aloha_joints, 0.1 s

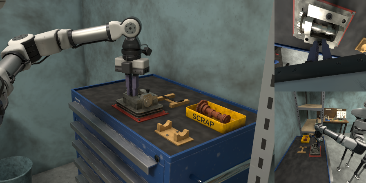R joints -40 101 78 99 77 100 113, 730 -95 1040, 0 0 -100, 9 -100 0, 11. Torso joints 634. Base. Camera -35 -618 1357, 79 52 -32, 55 -84 -1
[-0.698, 1.769, 1.357, 1.731, 1.337, 1.745, 1.973, 0.10, 0.634, 0.000, 0.000, 0.000]

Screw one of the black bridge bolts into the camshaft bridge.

[-0.703, 1.768, 1.356, 1.736, 1.336, 1.737, 2.504, 0.00, 0.634, 0.000, 0.000, 0.000]
